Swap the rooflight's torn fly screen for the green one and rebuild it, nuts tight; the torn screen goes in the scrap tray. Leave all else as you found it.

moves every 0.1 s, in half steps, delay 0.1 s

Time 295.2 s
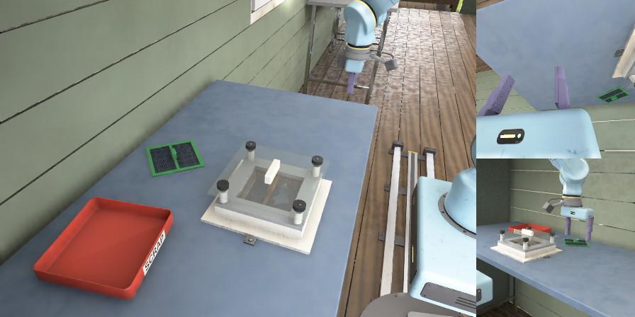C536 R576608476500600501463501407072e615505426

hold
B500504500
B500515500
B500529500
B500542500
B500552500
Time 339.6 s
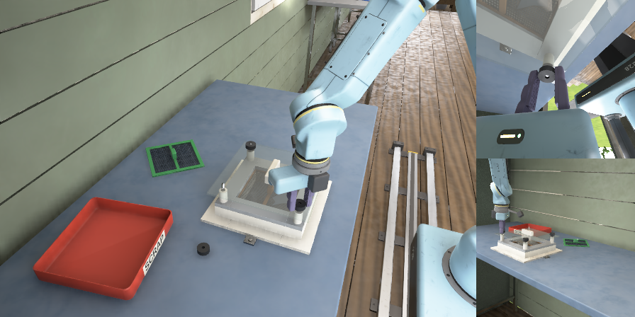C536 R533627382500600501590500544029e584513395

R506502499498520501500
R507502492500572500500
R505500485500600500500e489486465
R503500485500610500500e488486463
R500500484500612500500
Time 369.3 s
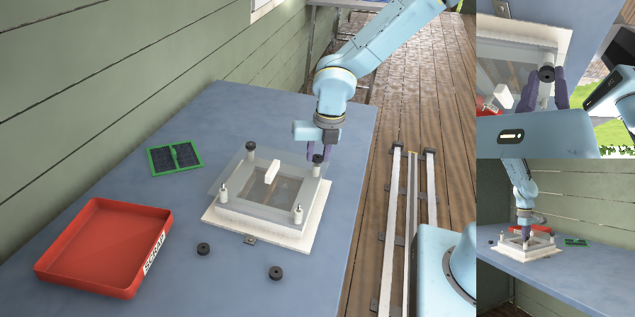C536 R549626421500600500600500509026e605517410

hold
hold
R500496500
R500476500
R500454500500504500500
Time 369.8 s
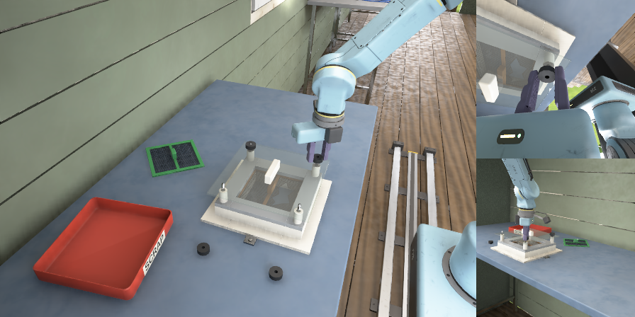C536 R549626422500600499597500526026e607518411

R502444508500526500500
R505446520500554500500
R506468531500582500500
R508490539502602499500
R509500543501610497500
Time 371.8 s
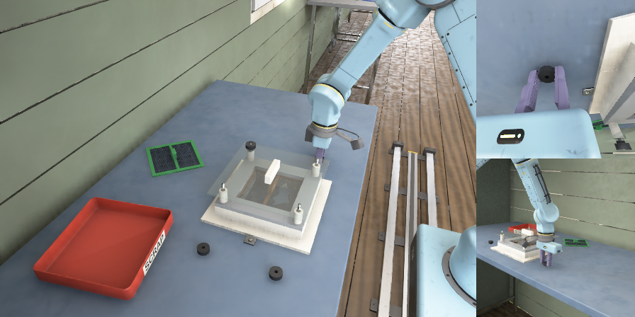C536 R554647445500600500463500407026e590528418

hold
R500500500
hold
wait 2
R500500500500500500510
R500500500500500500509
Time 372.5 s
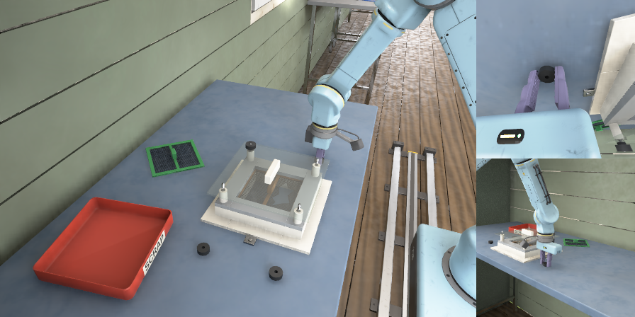C536 R554648446500600500463500407026e590528418

hold
hold
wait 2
R498486497
R496468493
R499438494
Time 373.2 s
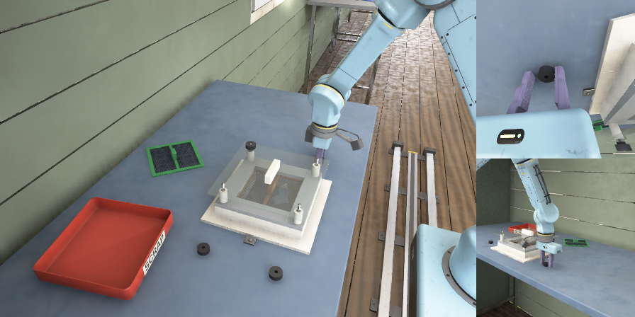C536 R554647445500600500463500407035e590528417

R499412498500502500500
R493394499500514500500
R481392499500532500500
R462410498500566500500
R447436496499596498500
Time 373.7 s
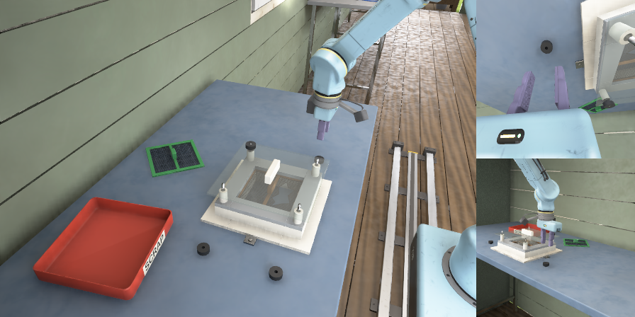C536 R552623445500600500452500412035e596515404

R440468495499604498500
R441488497500604500500e455508489
R443498498500604500500
R442500496500604500500
R440502495500604500500
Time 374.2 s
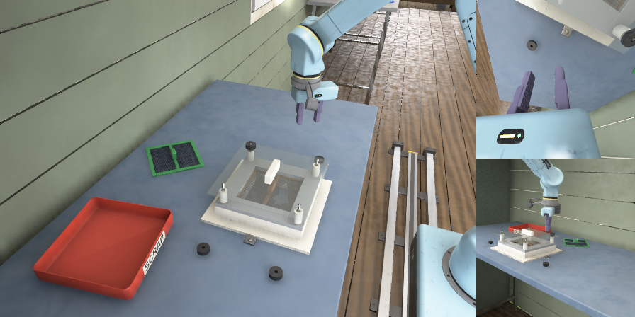C536 R537614443500600500401500487035e585515397

R441502497500606500500
R443500498500606500500
R442500496500606500500
R441500497499606498500
R441502497499606498500e447524484
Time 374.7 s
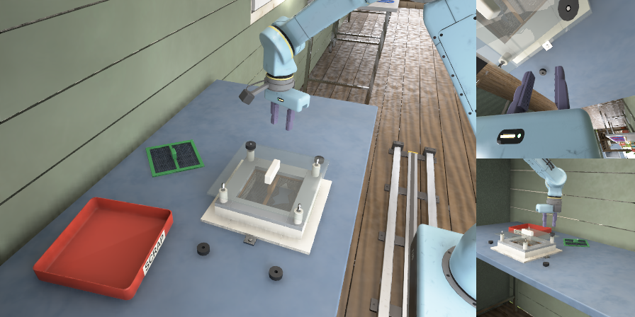C536 R521614442500600500435500576035e569519392

R442504496502604499500e450524485
R455524498502584499500e452528488
R469546497500558500500
R486556499500530500500
R497552499501510502500
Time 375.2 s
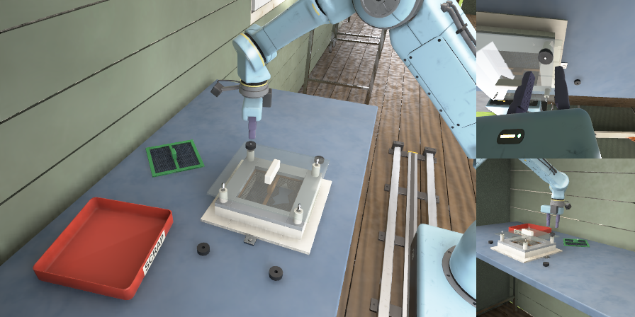C536 R508619441501600500513500599035e555527389

R500538496
R499522494500498500465
R499510494500498500500
hold
hold
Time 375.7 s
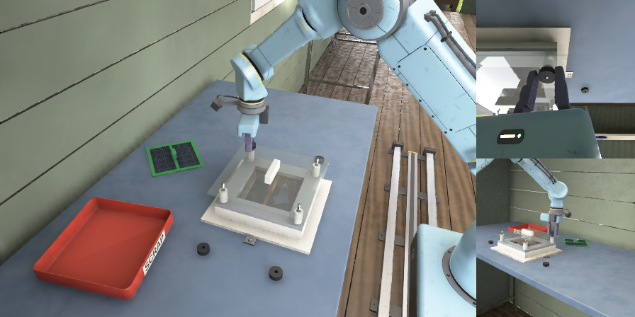C536 R507628440500600500517500599026e552530390

hold
hold
hold
hold
R496500500500452500500
R490500499498404501500
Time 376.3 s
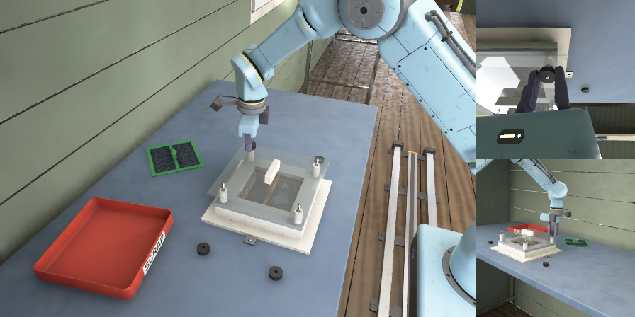C536 R507628440500600500517500599025e552530390

R489500497498384501500
R490500494498384501500
R492500493498384501500e525502532
R493500492498384501500e528502533
R497500490498384501500e526500529
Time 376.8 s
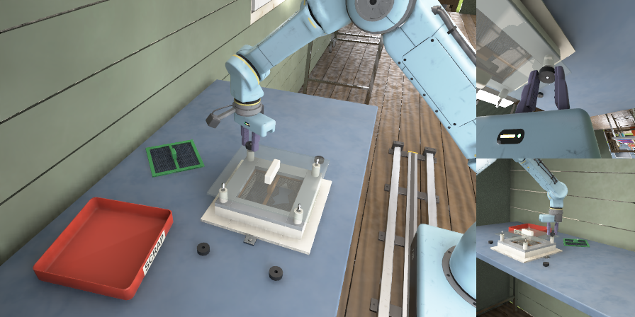C536 R504628438500600500425500567025e557530396

R499500489498386501500e524500526
R501500490498384501500e524500526
R502500492500384500500e525500525
R505500493501384502500
R508500493499384503500
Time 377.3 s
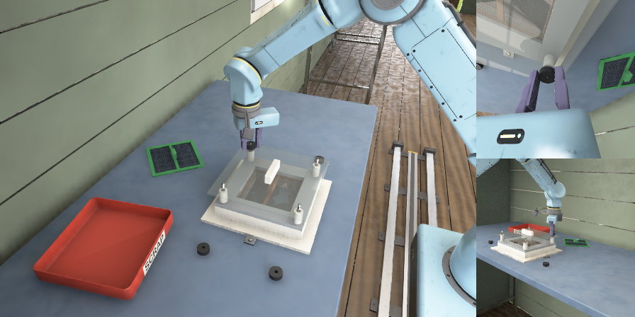C536 R504628435500600500406500465025e563530404

R510500497499384503500
R511500499499384503500
R510500501499386503500
R511500503498390501500
R510500506498390501500e530512533
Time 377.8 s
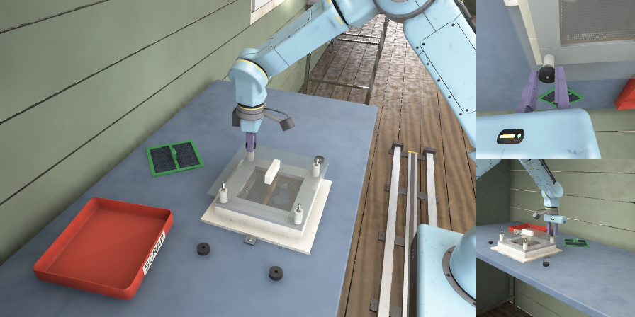C536 R507628433501600500487500401025e570531410

R508500507498392501500
R508500509497394502500
R506500510497394502500
R504500511498396501500e526522534
R502500512498398501500e524526535
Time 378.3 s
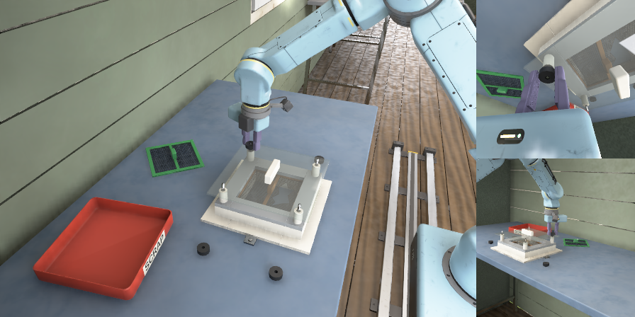C536 R510628435500600500577500436025e577534417

R500500512498400501500e519524529
R498500513498400501500e514522524
R497500511498404501500e510520522
R498500508498438501500
R499500503498476501500
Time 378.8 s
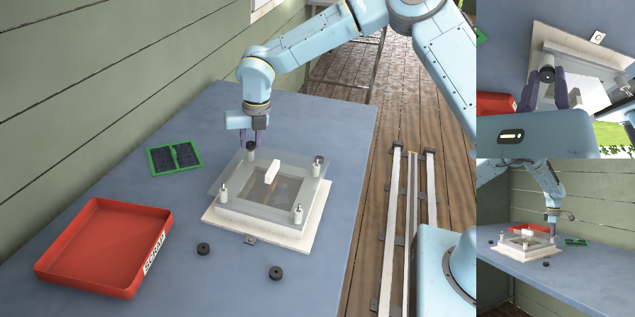C536 R510628438500600500597500525025e581539424

hold
hold
R505500502500502500510
R509500500500508500500
R508500493500544500500e487470468
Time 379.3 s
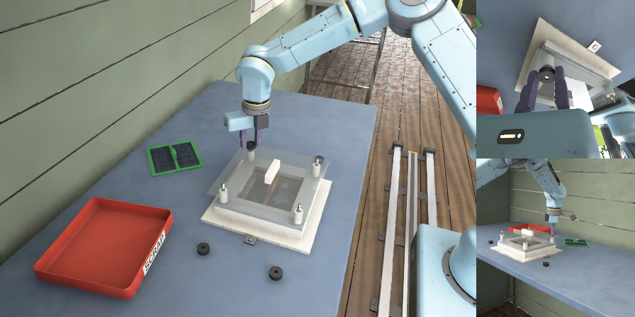C536 R510628438500600500594500534031e582540425

R504500486500582500500e463450438
R497498483500600500500e462456441
R498498488500602500500
R496500489500602500500
R492500486502604499500
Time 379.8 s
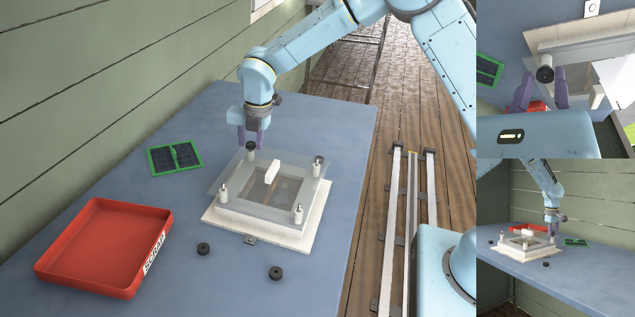C536 R511627435500600500591500458035e575531414

R489500488502608499500
R485500490500610500500
R484500493500612500500
R483500498499616498500
R482500501501616497500
